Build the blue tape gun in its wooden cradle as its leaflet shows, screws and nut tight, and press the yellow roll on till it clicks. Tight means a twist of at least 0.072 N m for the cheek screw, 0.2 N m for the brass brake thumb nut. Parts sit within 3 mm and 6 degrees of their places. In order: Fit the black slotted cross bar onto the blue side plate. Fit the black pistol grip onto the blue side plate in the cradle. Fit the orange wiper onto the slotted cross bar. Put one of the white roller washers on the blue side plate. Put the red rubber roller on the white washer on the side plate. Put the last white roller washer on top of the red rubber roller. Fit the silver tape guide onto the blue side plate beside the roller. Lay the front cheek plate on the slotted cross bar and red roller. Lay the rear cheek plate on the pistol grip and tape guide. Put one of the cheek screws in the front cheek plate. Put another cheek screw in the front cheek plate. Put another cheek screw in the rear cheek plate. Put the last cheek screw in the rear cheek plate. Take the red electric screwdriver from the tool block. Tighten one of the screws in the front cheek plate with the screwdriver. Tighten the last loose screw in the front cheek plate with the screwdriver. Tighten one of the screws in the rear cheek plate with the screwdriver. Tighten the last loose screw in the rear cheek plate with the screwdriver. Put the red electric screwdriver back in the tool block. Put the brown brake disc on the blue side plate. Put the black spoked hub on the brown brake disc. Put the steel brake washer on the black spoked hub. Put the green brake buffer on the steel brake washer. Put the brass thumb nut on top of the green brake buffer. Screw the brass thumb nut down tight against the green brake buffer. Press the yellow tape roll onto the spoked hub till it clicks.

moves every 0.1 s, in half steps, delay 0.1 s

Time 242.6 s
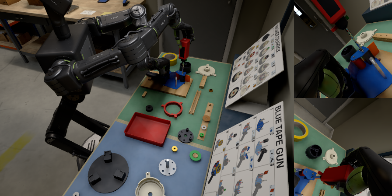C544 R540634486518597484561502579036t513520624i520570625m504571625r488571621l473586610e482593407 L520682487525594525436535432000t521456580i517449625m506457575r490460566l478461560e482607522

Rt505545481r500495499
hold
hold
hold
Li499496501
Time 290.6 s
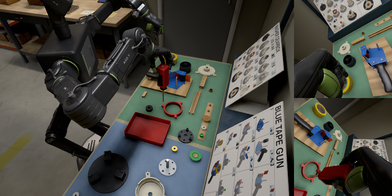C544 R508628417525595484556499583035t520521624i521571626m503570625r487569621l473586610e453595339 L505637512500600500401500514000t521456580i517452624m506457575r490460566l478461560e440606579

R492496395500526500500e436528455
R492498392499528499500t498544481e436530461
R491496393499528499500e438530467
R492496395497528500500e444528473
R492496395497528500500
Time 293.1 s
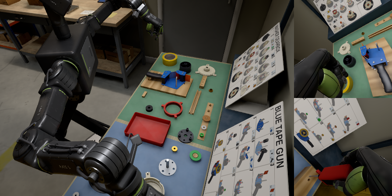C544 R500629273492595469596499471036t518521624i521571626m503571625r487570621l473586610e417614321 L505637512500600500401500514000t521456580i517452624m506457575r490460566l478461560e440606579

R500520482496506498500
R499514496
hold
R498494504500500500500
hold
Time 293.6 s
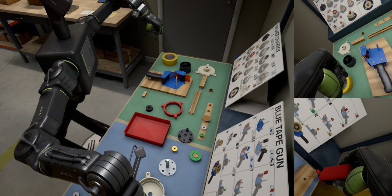C544 R501633269492594468594497467036t518521624i521571626m503571625r487570621l473586610e418614321 L505637512500600500401500514000t521456580i517452624m506457575r490460566l478461560e440606579

R498494504
hold
R491500505
R485506508
R485510508
R490512506
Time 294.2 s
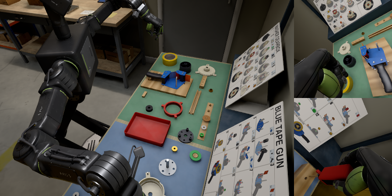C544 R499635269491594468594498467036t518521624i521571626m503571625r487570621l473586610e416615321 L505637512500600500401500514000t521456580i517452624m506457575r490460566l478461560e440606579

R494512505
R494518502500500500500
hold
Rm502486496r500495499
hold
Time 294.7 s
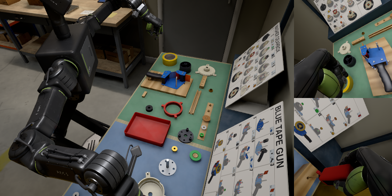C544 R498636271493594467595496468036t516521624i521571626m503571625r487571621l473586610e414616321 L504637513500600500401500514000t521456580i517452624m506457575r490460566l478461560e440606579

R498512494 L500498497
R499496501t502543481
R497494505
R497508508
R497530505
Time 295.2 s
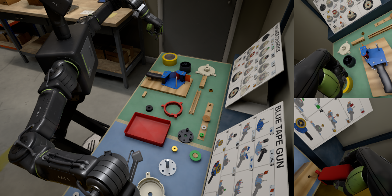C544 R498639270492594468594497467036t517521624i521571626m504572626r487572621l473587610e413616320 L505637512500600500401500514000t521456580i517452624m506457575r490460566l478461560e440606579

R497542500
R497542500
R497532503t503543481
R497522503t502534488i499480494m500489496r500495499
R497510503t500512498i500493499m500496499r500499500l500501500
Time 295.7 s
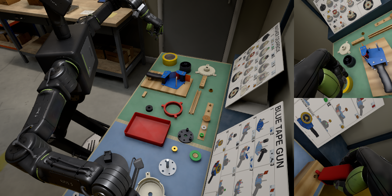C544 R498650270492594468594497467036t517521624i521571626m504572626r487572621l473587610e410618320 L505637512500600500401500514000t521456580i517452624m506457575r490460566l478461560e440606579

Rt499499500i500501500m500501500r500501500
Rt499497500i500503500m500504500r500504500l500503499
Rt499496499i500505500m500505500r500506500l500505498
R499498501t498488499i500513499m500513499r500513500l500511496
Rt498491500i500510500m500508500r500508500
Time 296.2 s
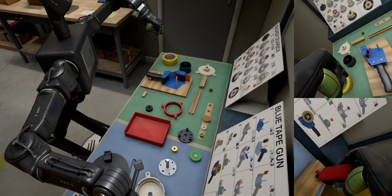C544 R498652270492594468594497467043t517517624i521575626m504575626r487576621l473589609e410618320 L505637512500600500401500514000t521456580i517452624m506457575r490460566l478461560e440606579

Rt499495501i500505500l500503499
R497492503t499500500l500497501
R497472503l500494502
R499448501t500501500i500499500l500493503
R500434503t500501500l500493502
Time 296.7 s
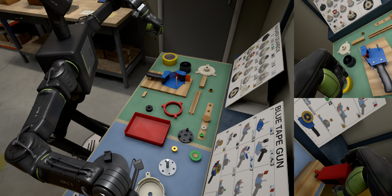C544 R498650270492594468594497467060t515509624i521584626m504584625r487584621l473594607e410618320 L505637512500600500401500514000t521456580i517452624m506457575r490460566l478461560e440606579

R498436504l500495501
R497458503l500499500
Rl500499500
R499496501
hold
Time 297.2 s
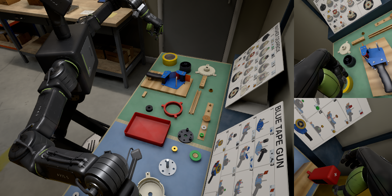C544 R498638270492594468594497467059t515510624i521584626m504584625r487584621l472587609e413616320 L505637512500600500401500514000t521456580i517452624m506457575r490460566l478461560e440606579

hold
hold
R498496504
R498494507
hold
hold
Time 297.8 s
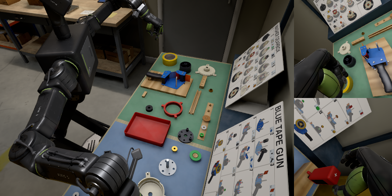C544 R498638270492594468594497467058t515510624i521584626m504584625r487584621l473586609e414616320 L505637512500600500401500514000t521456580i517452624m506457575r490460566l478461560e440606579

hold
Rt500499500i500502500
Rt500493501i500508501m501505501r500491498l500497500
Rt500485501i501514501m501513501r501473487l503477498
Rt500481499i502514499m502519500r502459464l506457480
Rt500485498i502513498m502517499r503469453l505460460
Rr501486466l501480457
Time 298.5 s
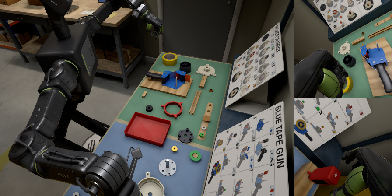C544 R498638270492594468594497467088t515495625i522599627m505597627r488553604l478559605e413616320 L505637512500600500401500514000t521456580i517452624m506457575r490460566l478461560e440606579

Rl502497475
Rr500500494l501502490
Ri500501500r501500498
Rr501500498l500500498
Rr500500498l500500498
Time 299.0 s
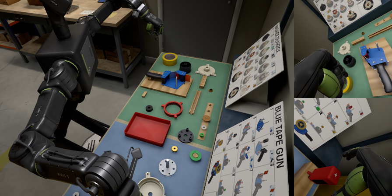C544 R498638270492594468594497467096t515488623i524606624m506606626r490539569l478539561e413616320 L505637512500600500401500514000t521456580i517452624m506457575r490460566l478461560e440606579

R505500514t500517502i500484502m500488500r500501498
R516504536501498499500
R529510557504498499500t500514501i500488500m500489500
R540514575504498499500t500510499i500491499m500489499
R546518588506498498500t500503500i500492500m500488500
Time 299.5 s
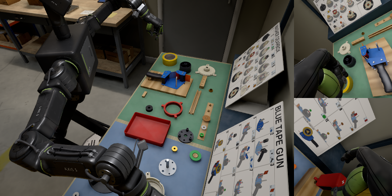C544 R503640279493595470595497468071t515505625i524589626m506593626r490540567l478539559e414616321 L505637512500600500401500514000t521456580i517452624m506457575r490460566l478461560e440606579

R548520594507498499500t500505500i500495500m500495500
R550520595507498499500t500501500i501500500
R550518595509498498500t500509500i500497500m500498500r500500499
R550518595507498496500t500501500i500499500
R550520595506498498500t500510499i499493500m500493499r500500498l501500499e542490511
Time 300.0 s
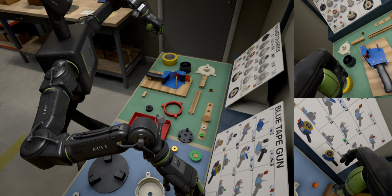C544 R518647307495597477595498470054t515514625i524582626m506583625r490540566l478539559e423616322 L505637512500600500401500514000t521456580i517452624m506457575r490460566l478461560e440606579

R550520595507498499500t500497500i500501500m500499500r499500500l501500500e546490513
R551518594509498498500i500502500r500500501e551490516
R550520595507496499500r500500501l500500501
R550516595506496498500
R550520595506498498500
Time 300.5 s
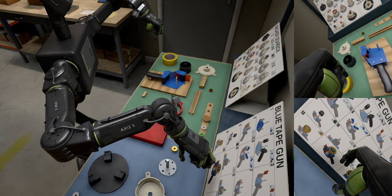C544 R533653333496598483596499472056t515511625i524582626m506582625r490540566l479539560e437614326 L505637512500600500401500514000t521456580i517452624m506457575r490460566l478461560e440606579

R550520595507498496500
R550520592509498498500
R550520592507498499500
R550520595506498498500e563498543
R550520595507498496500e565498549
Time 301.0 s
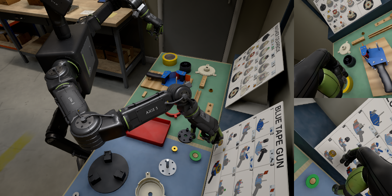C544 R547659359498599489597499474057t515511625i524582626m506582625r490540566l479539560e455614336 L505637512500600500401500514000t521456580i517452624m506457575r490460566l478461560e440606579

R548518594509498498500
R548520594507498499500
R549520591506498498500
R546518585506498498500
R541516576506498498500
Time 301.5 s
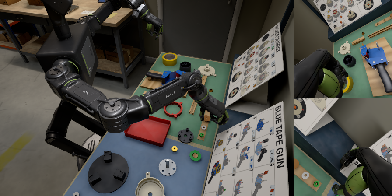C544 R561665385499600496597500476057t515511625i524582626m506582625r490540566l479539560e471616352 L505637512500600500401500514000t521456580i517452624m506457575r490460566l478461560e440606579

R534514566506498498500e535506554
R527510554
R522506542503498497500
R514506528
hold
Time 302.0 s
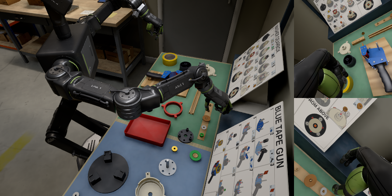C544 R568668398500600500597500477057t515511625i524582626m506582625r490540566l479539560e477618363 L505637512500600500401500514000t521456580i517452624m506457575r490460566l478461560e440606579

R499498501
hold
hold
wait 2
R499500496
R498500494
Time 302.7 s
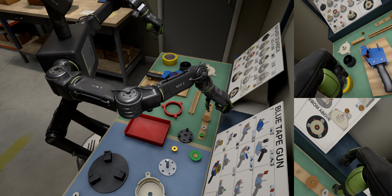C544 R568669399500600500597500477057t515511625i524582626m506582625r490540566l479539560e478618364 L505637512500600500401500514000t521456580i517452624m506457575r490460566l478461560e440606579

hold
hold
hold
B500502499
B502508494
B504516487
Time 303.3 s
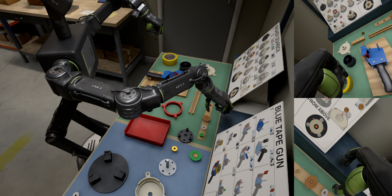C544 R568669398500600500597500477057t515511625i524582626m506582625r490540566l479539560e478618364 L505637512500600500401500515000t521456580i517452624m506457575r490460566l478461560e440606579

B506526481
B508535475
B511543469
B513549464
B514553460
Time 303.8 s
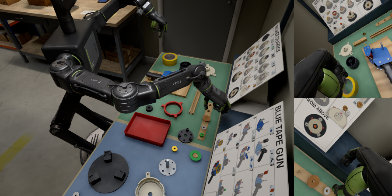C544 R567669400500600500595500469057t515511625i524582626m506582625r490540566l479539560e474618373 L512637519500600500403500522000t521456580i517452624m506457575r490460566l478461560e453606591

R499498499 B515557457
B516559455
B516560455
B515560456
B515558458
